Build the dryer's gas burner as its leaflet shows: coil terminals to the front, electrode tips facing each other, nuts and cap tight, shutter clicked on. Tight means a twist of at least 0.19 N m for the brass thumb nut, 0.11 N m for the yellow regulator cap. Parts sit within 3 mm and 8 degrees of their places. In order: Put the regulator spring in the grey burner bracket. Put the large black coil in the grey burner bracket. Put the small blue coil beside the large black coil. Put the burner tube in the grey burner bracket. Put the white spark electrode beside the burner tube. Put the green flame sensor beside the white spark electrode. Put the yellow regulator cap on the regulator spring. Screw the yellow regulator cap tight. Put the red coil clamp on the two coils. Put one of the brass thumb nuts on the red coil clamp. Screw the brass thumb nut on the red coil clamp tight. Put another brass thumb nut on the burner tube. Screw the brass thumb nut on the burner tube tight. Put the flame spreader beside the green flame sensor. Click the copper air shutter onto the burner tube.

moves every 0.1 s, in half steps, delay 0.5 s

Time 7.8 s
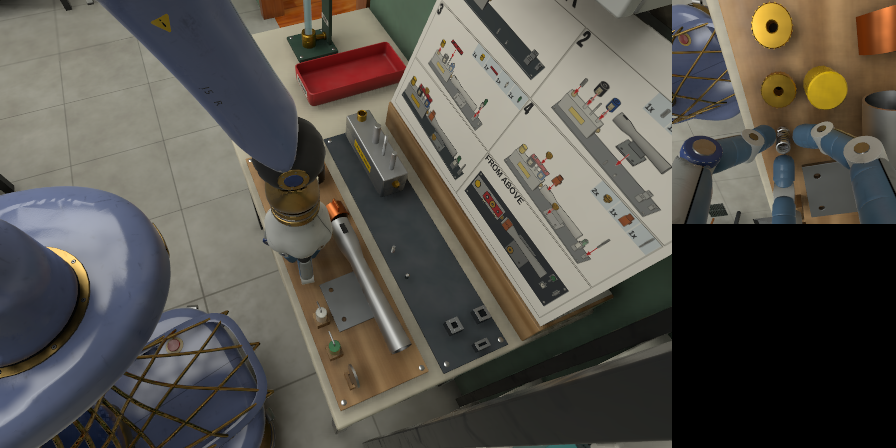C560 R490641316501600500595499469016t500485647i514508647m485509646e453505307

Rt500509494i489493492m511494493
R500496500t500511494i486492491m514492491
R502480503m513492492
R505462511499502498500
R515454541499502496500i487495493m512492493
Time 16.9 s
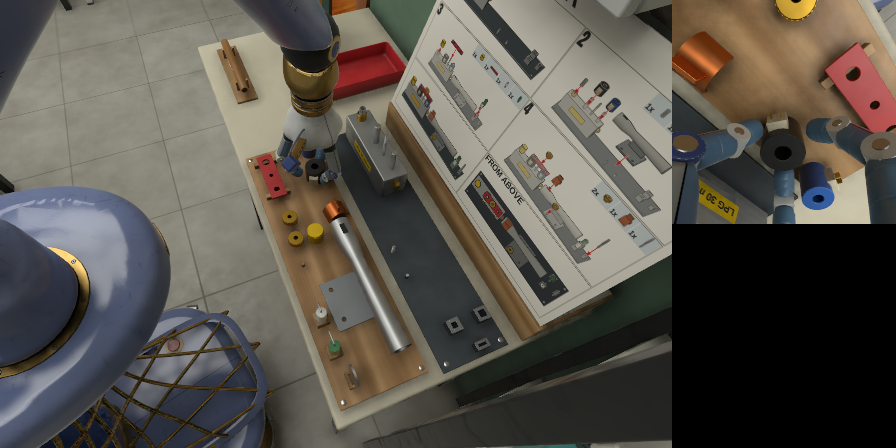C560 R493640360500600500435500576039t500473647i524514646m475514646e464517315

Rt500507497i492495496m508495497
Rt500512495i487492493m513493494
Rt500512495i487492493m513493494
R500496500500502500500
R503476501500512500500
R508454504500526500500
R524434511500550500500m512492494
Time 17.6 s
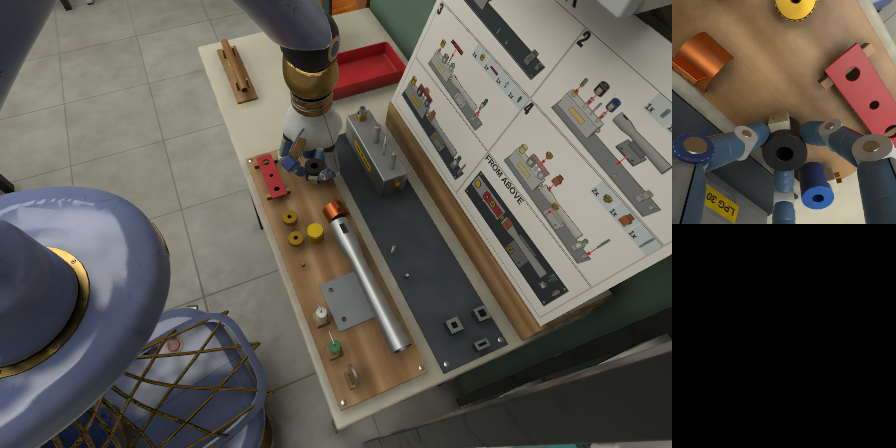C560 R493640360500600500435500576030t500478647i519512647m479512646e464517315

R543424517500568500500
R563426526500576500500
R577436533500574500500
R583448534500572500500
R579454532500568500500
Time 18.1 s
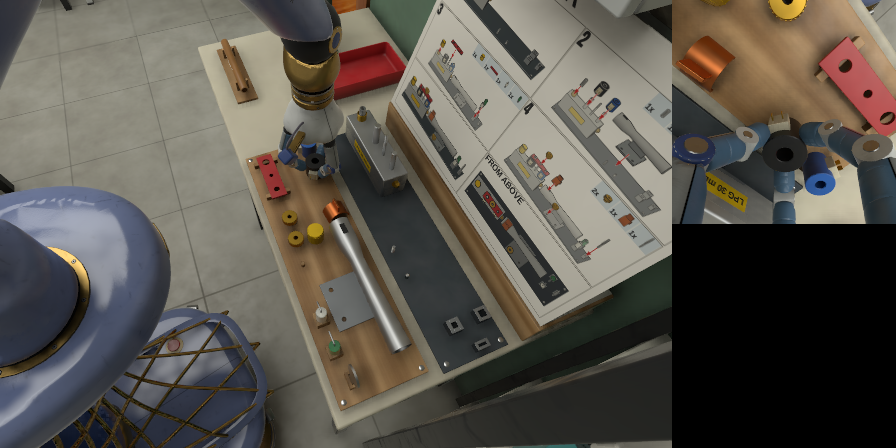C560 R494634361500600500445500584029t500479647i519511646m479512646e460513314

R563468526500556500500
R544484519501542497500
R523500509501524497500
R508508502
R502508499
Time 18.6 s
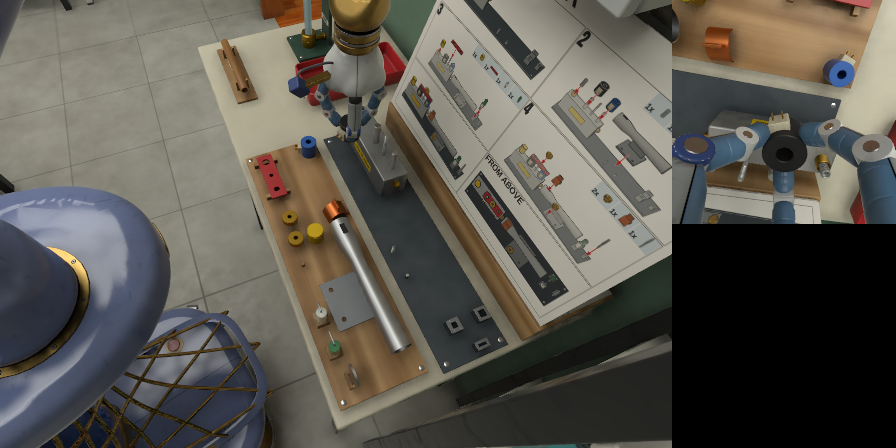C560 R512617368500600500509500600029t500479647i519511646m479512646e462517319

hold
hold
R497500499
R497504499
R497508499
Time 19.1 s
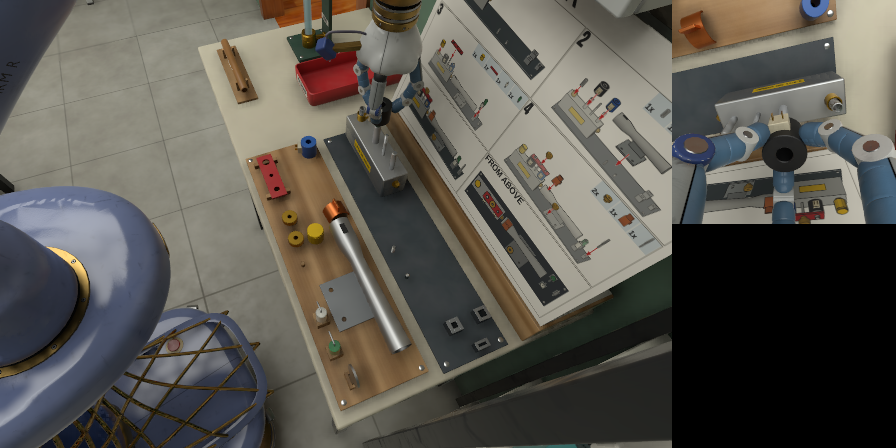C560 R520615371500600500534500594029t500479647i519511646m479512646e464521322

R497508499
R497508499
R500506500
R500506500
R500506500
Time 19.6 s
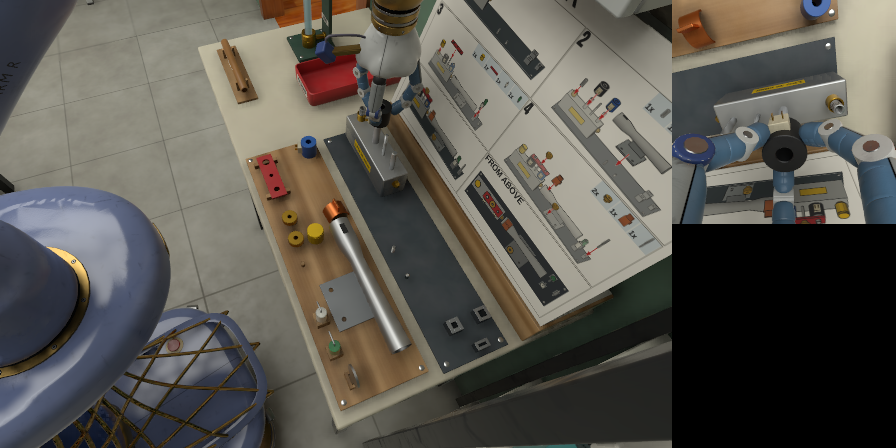C560 R520616371500600500534500594029t500479647i519511646m479512646e464521322

R499508498
R500510500
R500510500
R500510500
R500510500
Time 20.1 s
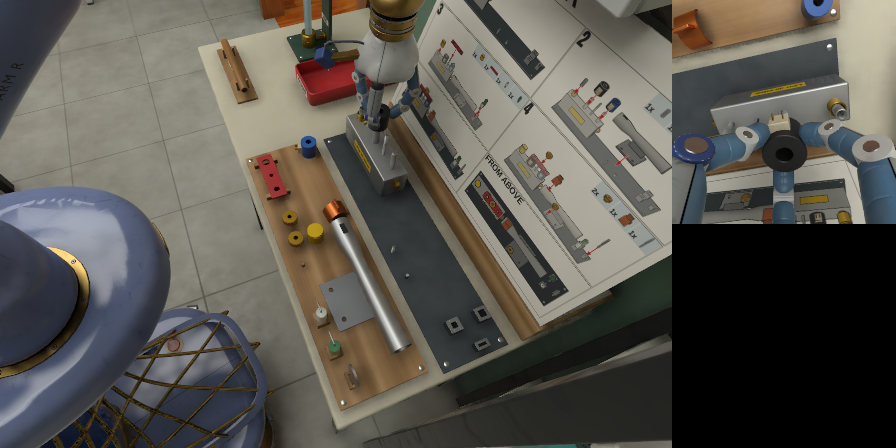C560 R520618371500600500534500594029t500479647i519511646m479512646e464521322

R500510500
R500510500
R500510500
R500510500
R500510500
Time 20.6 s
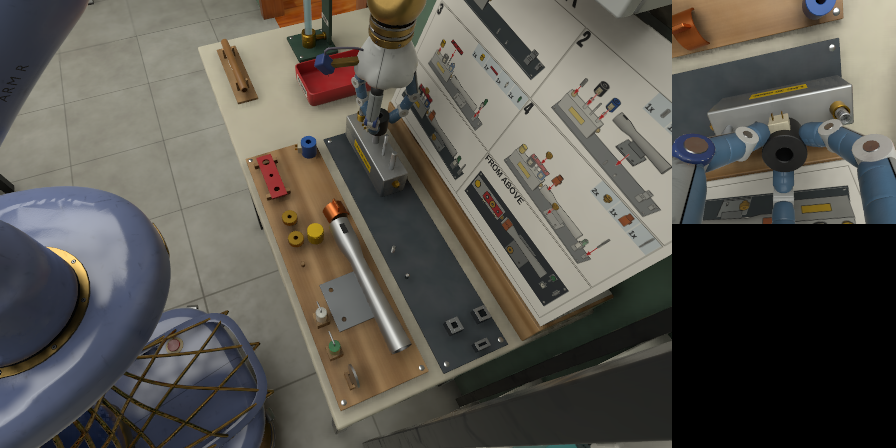C560 R520621371500600500534500594029t500479647i519511646m479511646e465522323

R500512500
R500512500
R498510501
R498510501
R500510500
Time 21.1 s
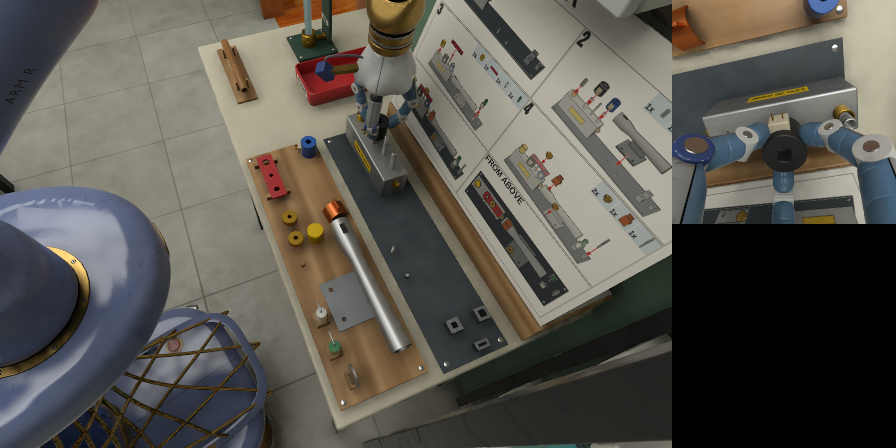C560 R520624371500600500534500594029t500479647i519511646m479511646e466524323

R500512500i489493495m513494494
R500510500
hold
R500498500
hold
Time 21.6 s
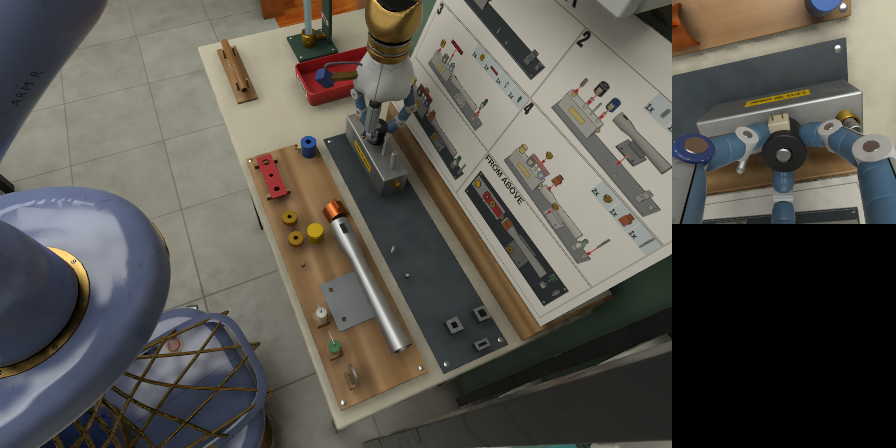C560 R520627371500600500534500594029t500479647i519511646m479511646e466525324

hold
hold
hold
hold
R500500500t500509496i491494495m510494495
Rt500503499i496498499m504498499
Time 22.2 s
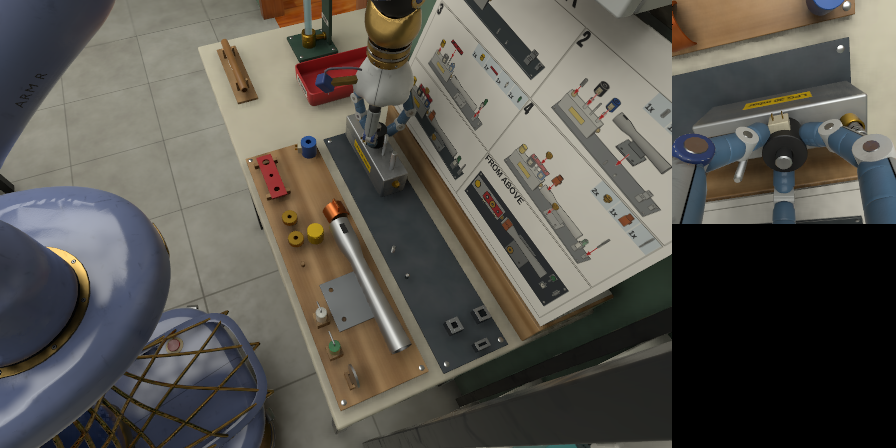C560 R520628371500600500534499594031t500478647i520512646m479512646e467525324

Rt500499500i501500500m499500500
Rt500499500i501501500m499501500
Rt500498500i502501500m499501500
Rt500498500i502501500m498501500
Rt500494500i504502500m496502500
Rm496502500
Rm498501500
hold
R500496500m501500500
R500476500
R496456501t500501499m501499500
R469454504500504500500m501499500
R433466508498510501500t500501500
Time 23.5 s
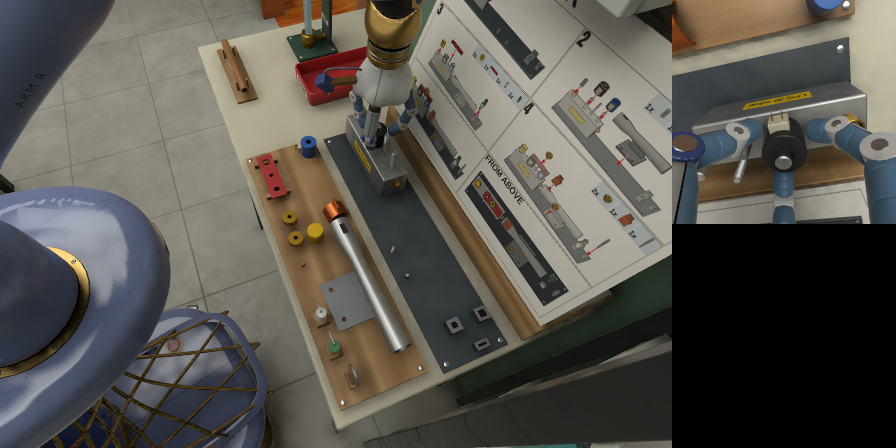C560 R520628371500600500534499594042t500471647i525514646m474515646e467525324

R407492512498512501500
R398516513500512500500
R404540511500512500500
R417554509498512501500i499500500
R444558506499510503500
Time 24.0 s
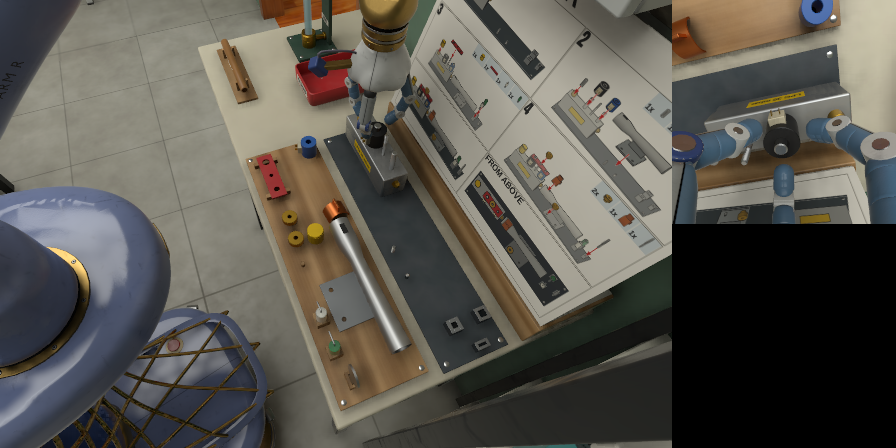C560 R513620372500600500537500593041t500472646i525514646m475514646e461518323

R472550502501506502500
R492532498
hold
R500500500500500500500
R500498500
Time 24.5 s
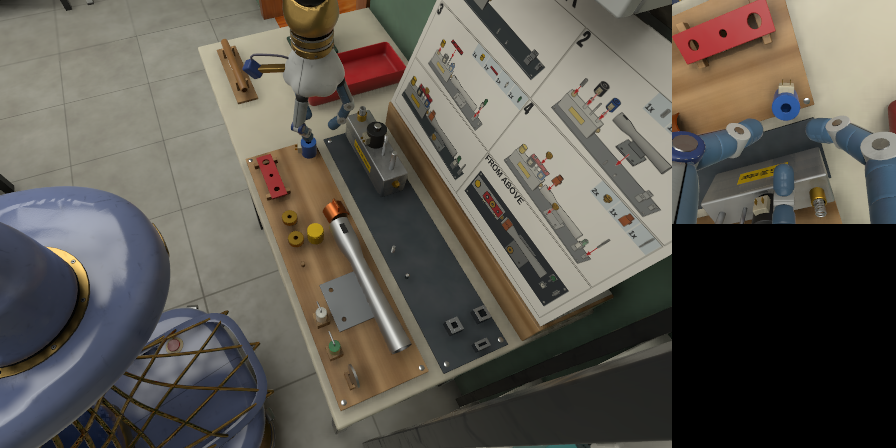C560 R491630375501600500546500589040t500472647i524514646m476514646e453514327

R500500500
R500510500500498500500
R500522500
R499528503500498500500
R498526501
R500516500
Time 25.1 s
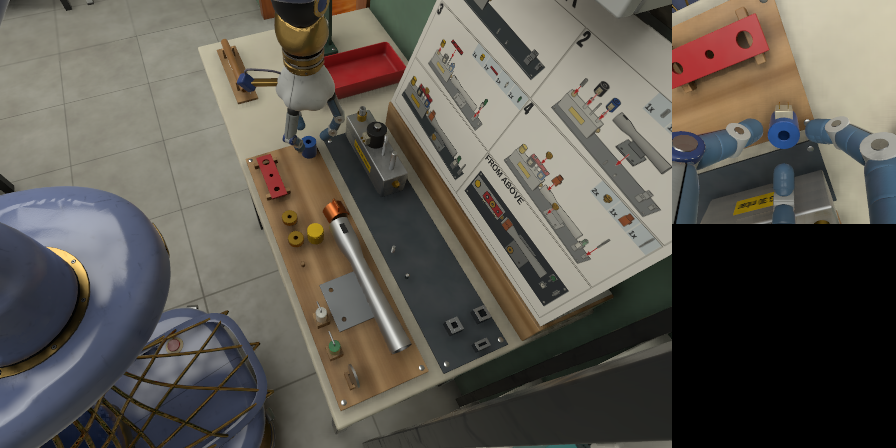C560 R490634375500600500548500588040t500472647i524514646m476514646e454515328

hold
hold
Rt500502500i499499500m501499500
R500500500t500505500i496497500m504498500
Rt500505500
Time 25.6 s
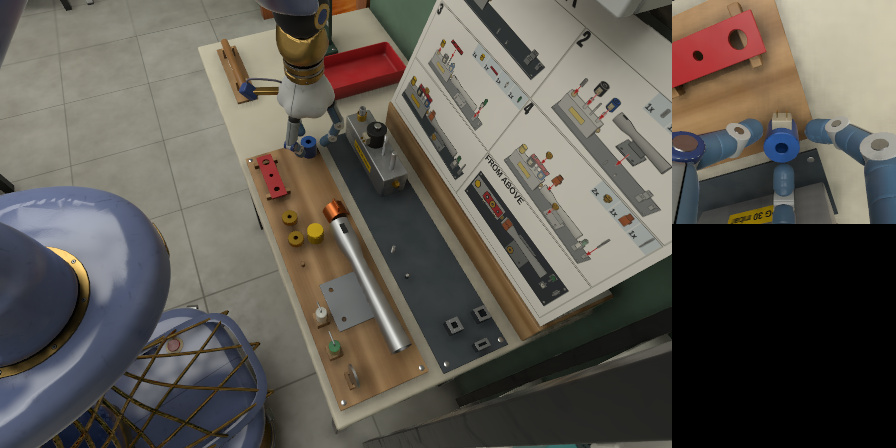C560 R490640375500600500546500589040t500472647i524514646m476514646e455519330

Rt500505500i496498500m504498500
Rt500505500i496498500m504498500
Rt500505500i496498500m504498500
Rt500505500i496498500m504498500
Rt500502499i499499499m501499499
Rt500506497i494496497m506496497
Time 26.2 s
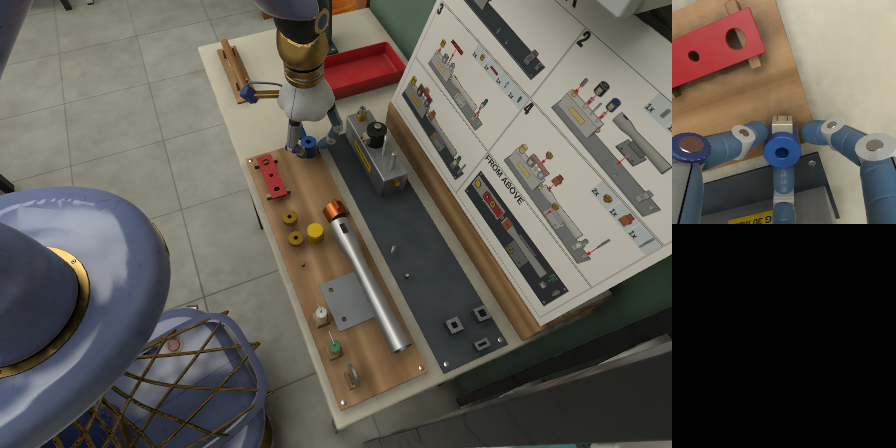C560 R490640375500600500546500589031t500477647i520512646m479512646e456519330

Rt500510495i488493494m512493494
R500498500t500511495i486492493m514492493
R503478498500496500500
R507454496500494500500
R524434486500488500500
R543426478500482500500
R564430470500480500500
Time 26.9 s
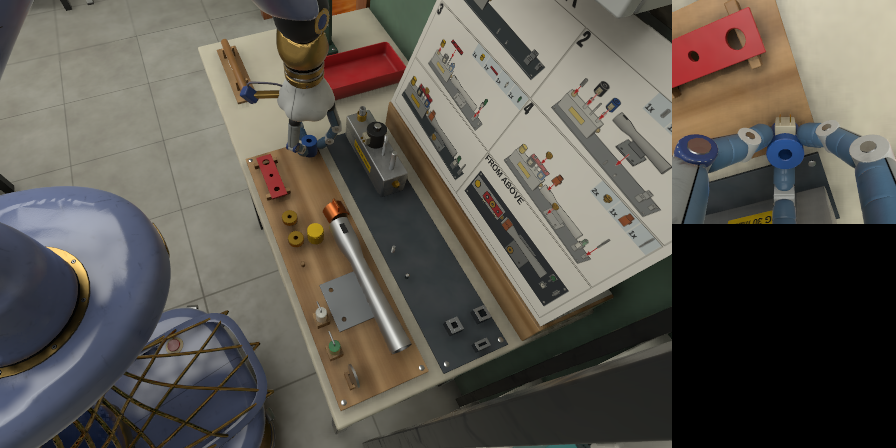C560 R490640375500600500546500589024t500481646i517510646m482511646e456519330

R575440462498482501500
R582448457498482501500
R585454455500482500500
R587460457500482500500
R582468460500482500500
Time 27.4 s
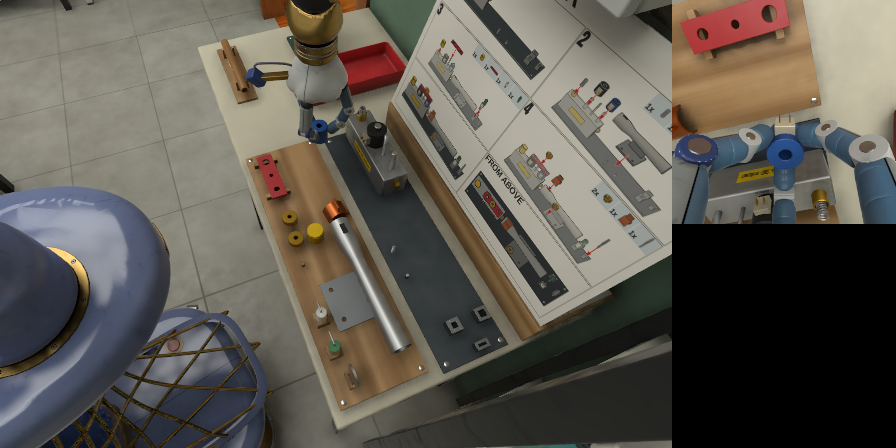C560 R498625371501600500535499594024t500482646i517510646m482511646e455513322

R563486468500484500500
R543502478499488498500
R521514488499494498500i487494494
R508516497
hold
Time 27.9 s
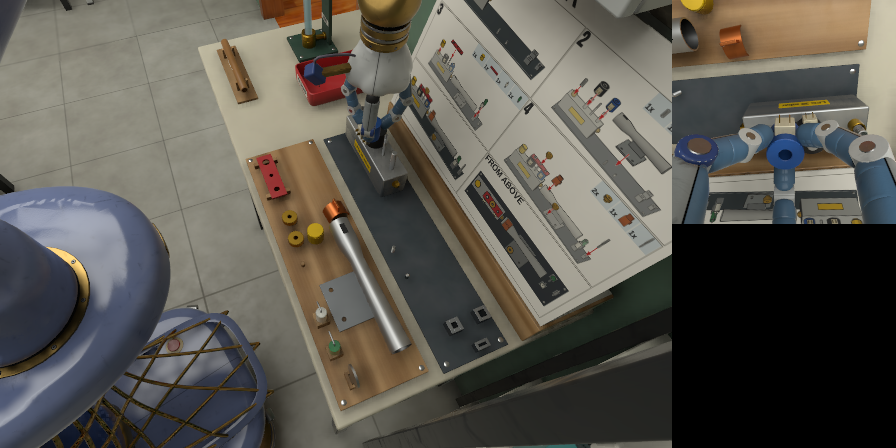C560 R520613360500600500520500598024t500482646i517510646m482511646e463515314

hold
R500500500
R500500500
hold
R499502498
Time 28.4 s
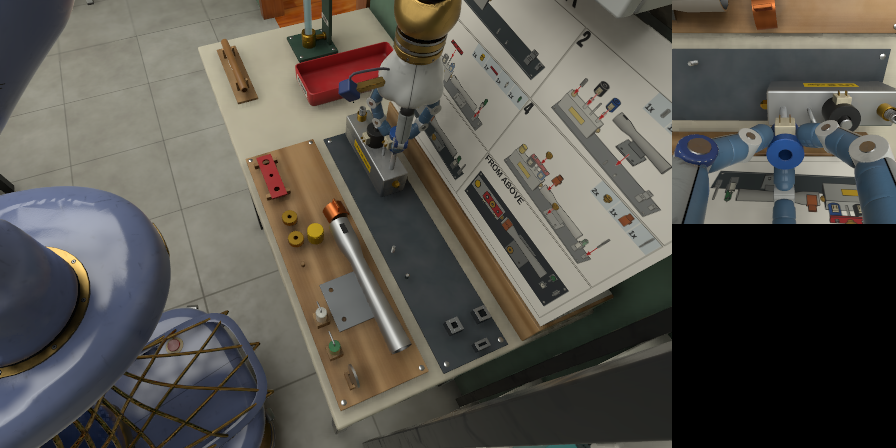C560 R526615357500600500514500599024t500482646i517510646m482511646e466518313

R498506497
R498510497
R499508498i486495494
R500508500
R500506500
R500506500
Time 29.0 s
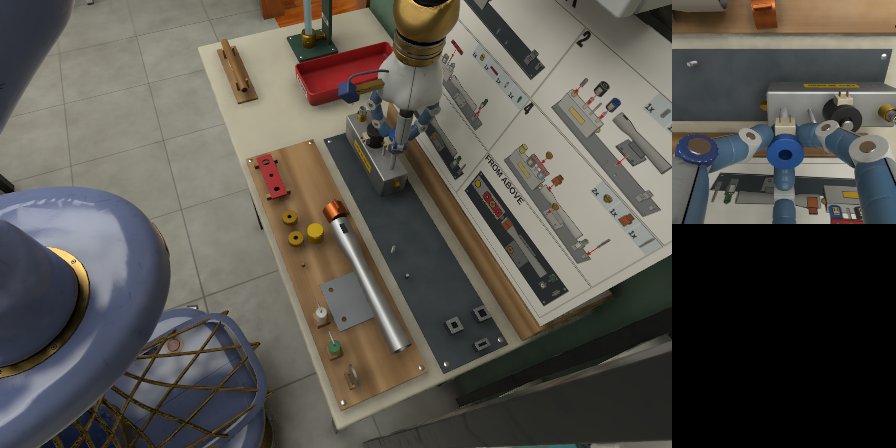C560 R526616356500600500514500599024t500482646i517510646m482511646e466519313

R499506498
R500508500
R500510500
R500512500
R500512500
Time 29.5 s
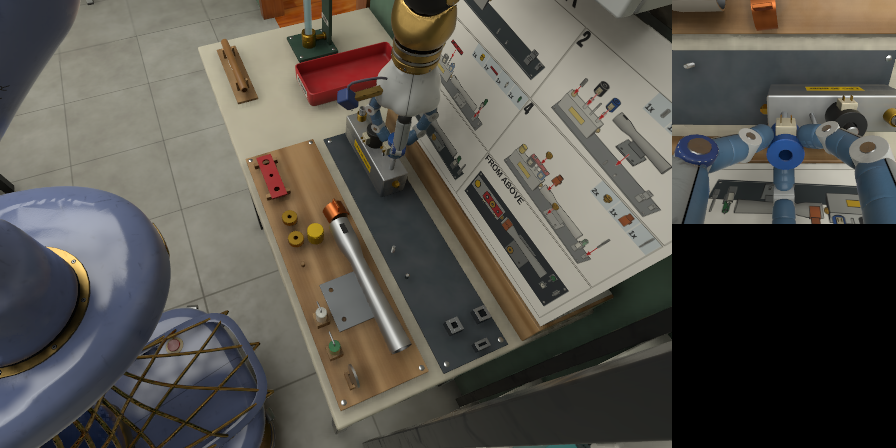C560 R526618356500600500514500599024t500482646i517511646m481511646e467519313

R500510500
R500510500i487493493
R500510500
R500510500
R500510500
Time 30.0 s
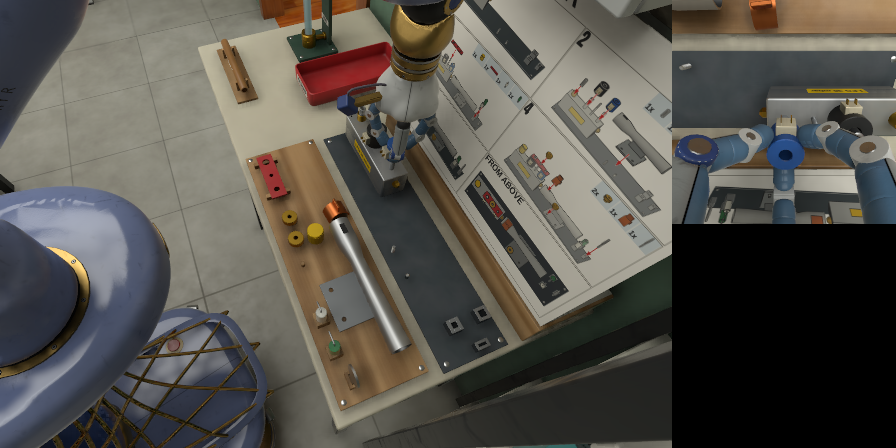C560 R526621356500600500514500599024t500482646i517511646m481511646e468520314

R500512500
R500512500
R500510500
R500510500
R500510500
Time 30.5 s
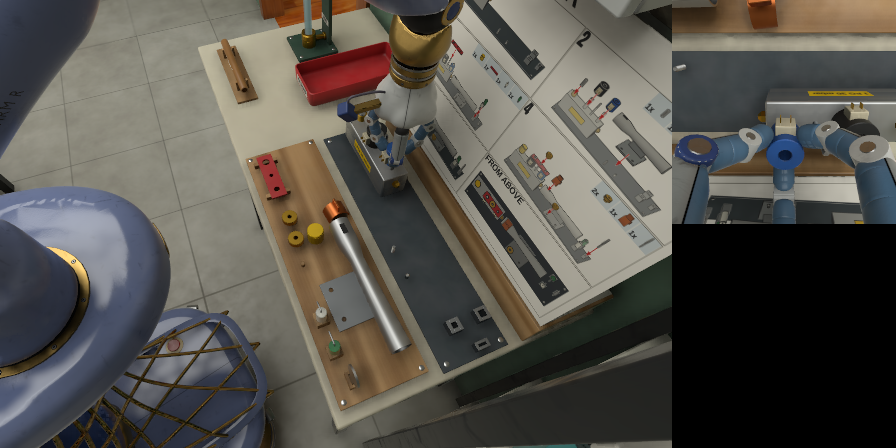C560 R526624356500600500514500599024t500482646i517510646m481511646e469522314

R500510500
R500510500
hold
R500502500
R500500500
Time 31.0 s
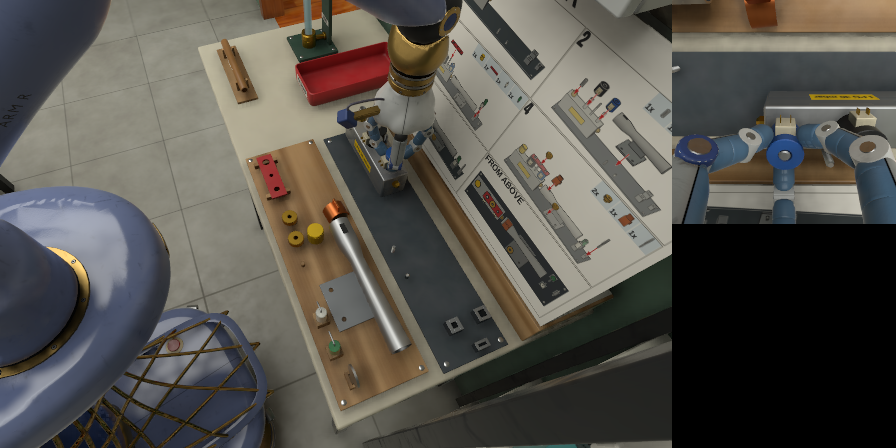C560 R526627356500600500514500599024t500482646i517510646m481511646e469523315

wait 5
Rt500506498i492496497m509496497
Rt500501500i499499500m502499500
Rt500499500i501500500m499500500
Rt500499500i501501500m499501500
Rt500498499i501501499m498501499
Rt500498500i502501500m498501500
Rt500496500i503502500m497502500
Rm498501500
Rt500497500i502501500m499500500
Rt500498500
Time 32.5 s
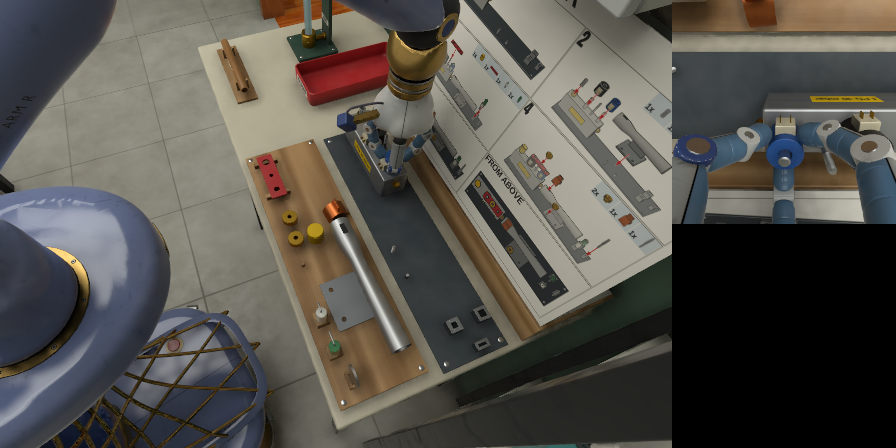C560 R526628356501600500514500599028t500480647i519511646m480511647e470523315

R499492498
R499472498t500499500
R498456489500506500500t500495500i505502500m497503500
R493452468500526500500t500490500i509505500m492505500
R490462442501544502500t500489500i510505500m491506500
R485482419501552502500
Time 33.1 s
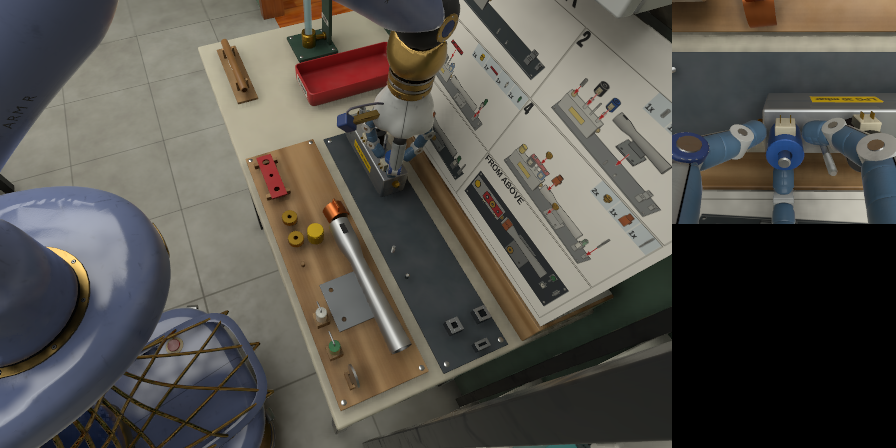C560 R526628356500600500514500599035t500475647i522513646m477512646e470523315

R483502406500554500500
R482512401500552500500
R481516400500552500500
R481518400500550500500
R482520404498550501500
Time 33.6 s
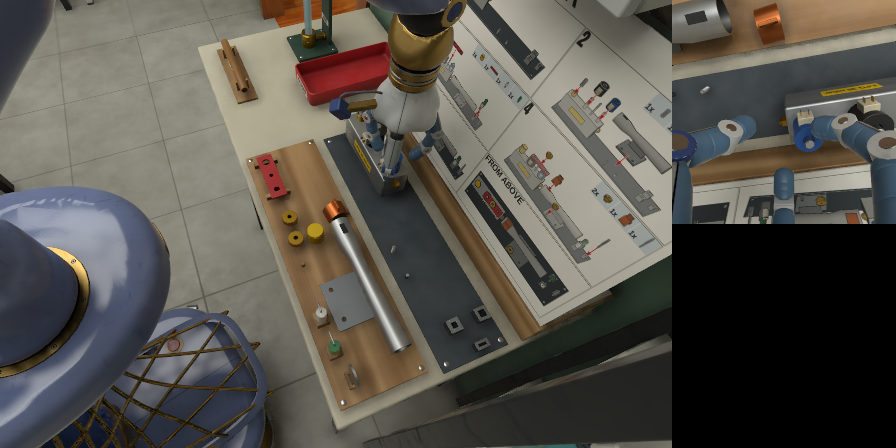C560 R525619348501600501535499594053t500465647i530517646m470517646e465516311

R483522410499550503500
R487526422499546503500
R491526446500536500500
R493522468500524500500
R497512485
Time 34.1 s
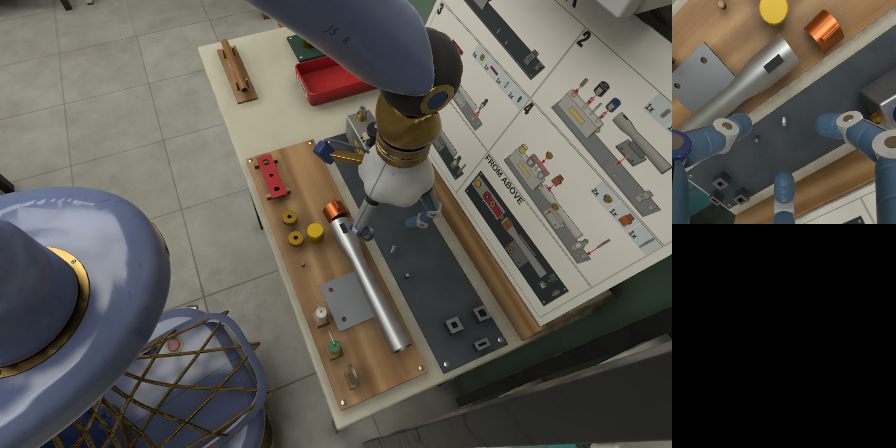C560 R519623319501600501577499564058t500463647i532518646m468519646e459508300

hold
hold
hold
R500518500
R499536498500502500500
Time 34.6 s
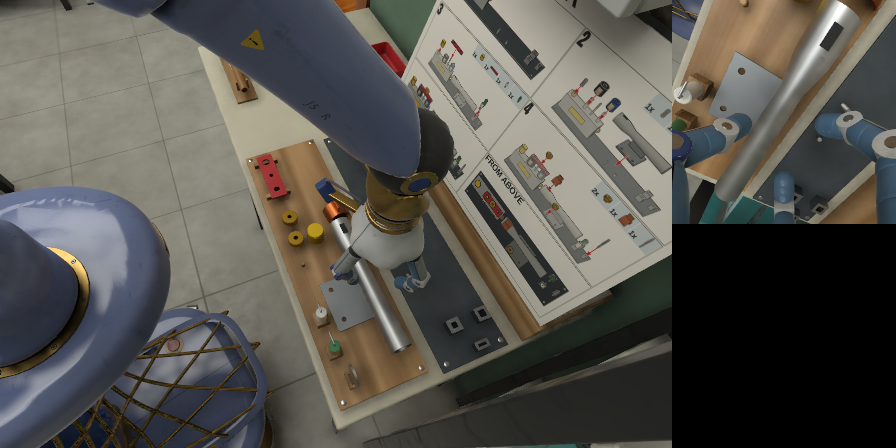C560 R517629307501600501592499540058t500463647i532518646m468519646e460508297

R499544498
R500536500
R500522500499500498500
hold
hold
Rt500503500i498499500m502499500
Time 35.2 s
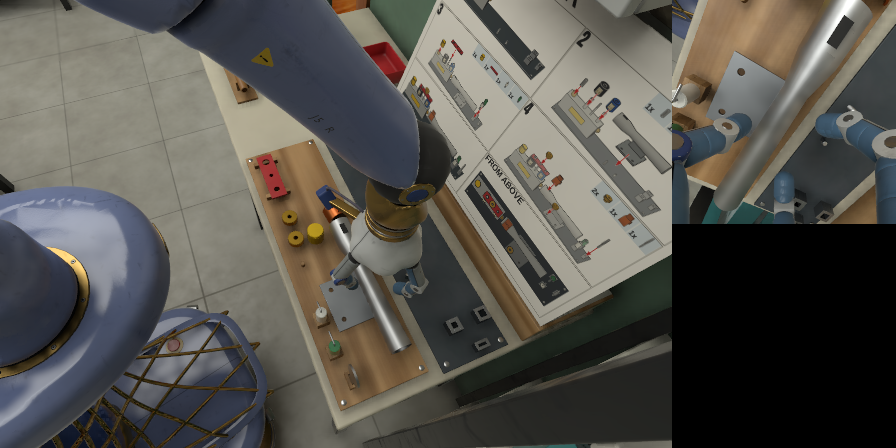C560 R517634306500600501592499540058t500463647i532518646m468519646e464511298

Rt500505500i496498500m504498500
Rt500505500
R500500500t500505500i496498500m504498500
Rt500505500i496498500m504498500
Rt500505500m503498500
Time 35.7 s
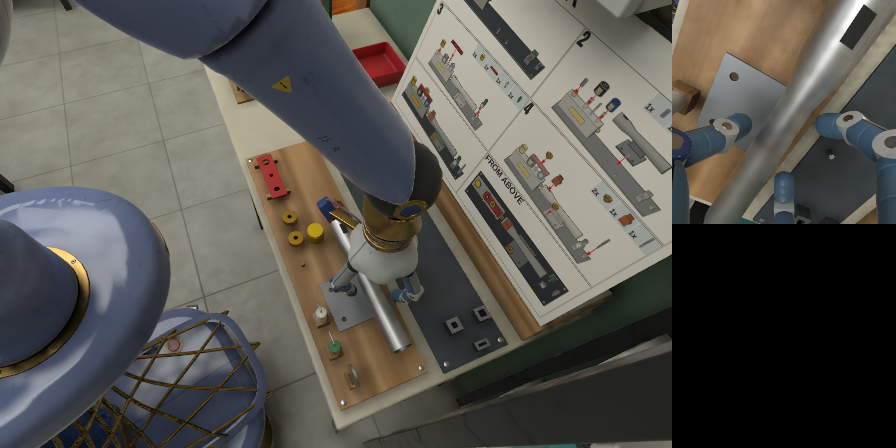C560 R517638306501600500592499540058t500463647i532518646m468519646e465513298

Rt500501500i497498500m503498500
Rt500499500i497498501m503498501
Ri497498501m503498501
Ri496498500m504498500
Ri495497500m505497500
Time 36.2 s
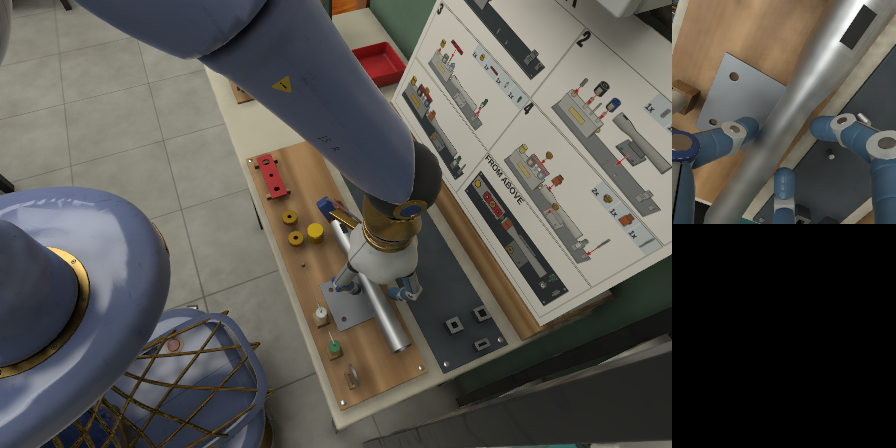C560 R517638306501600500592499540045t500470647i527515646m473516646e465513298

Ri495497500m505497500
Ri495498500m505497500
Ri495497500m505497500
Ri495497500m505497500
Ri495497500m505497500
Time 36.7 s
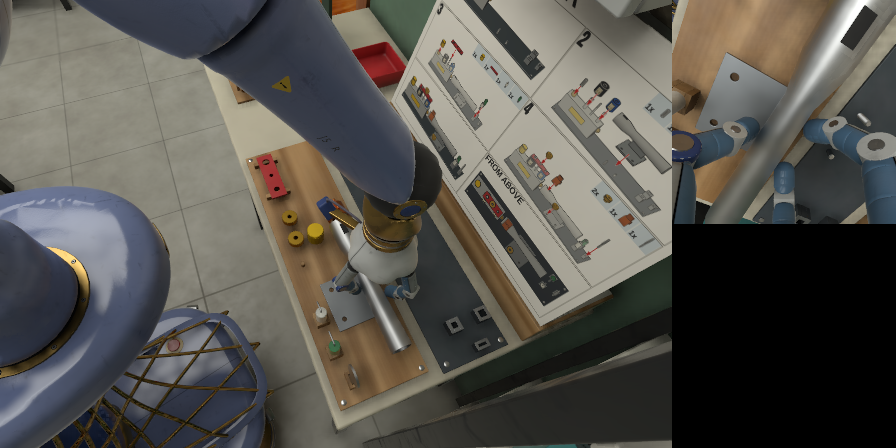C560 R517638306501600500592499540038t500469647i522512647m478513647e465513298

Ri495497500m505497500
Ri495497500m506497500
Ri497498499m506496499
Ri500500499m506496499
Rm506495499
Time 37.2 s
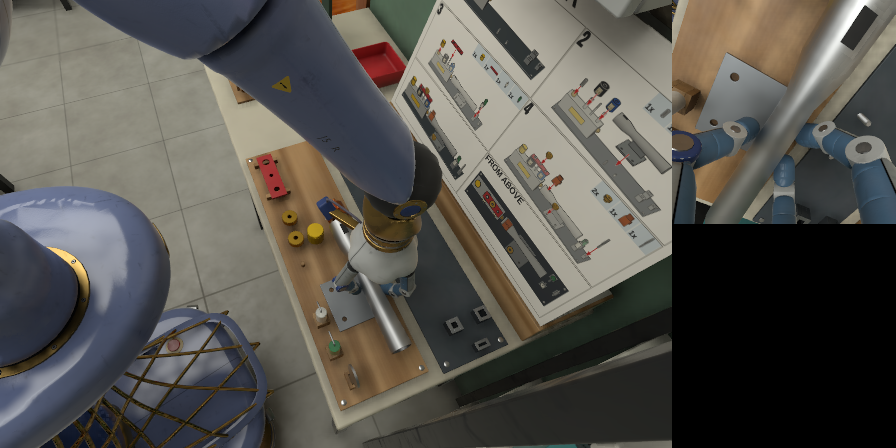C560 R517638306501600500592499540027t500469647i515508647m485509647e465513298

Rm506496499
Rt500506498i494496497m506495495
Rt500515495i483490491m516489488
Rt500523491i475485482m524484479
Rt500525489i476485481m525483478
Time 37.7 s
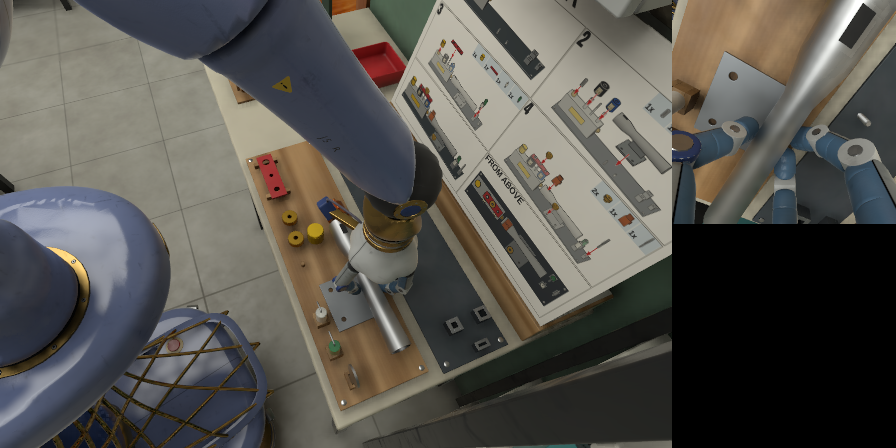C560 R517638306501600500592499540021t500469647i512507647m491506648e465513298

R503494501t500525489i476486481
R511480505
R524464511499500503500
R550464524
R577470536498502504500
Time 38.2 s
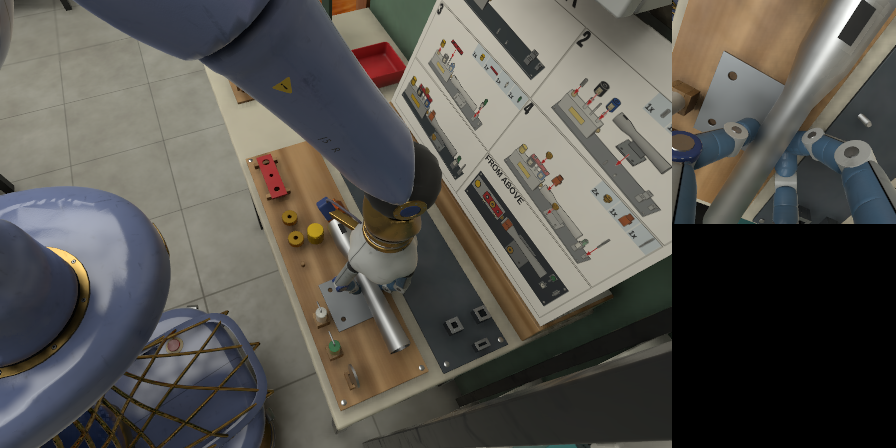C560 R517638306501600500592499540013t500471646i507504644m496504645e465513298

R588480542498502504500
R586486539
R569496531
R549504523500502500500
R525510512
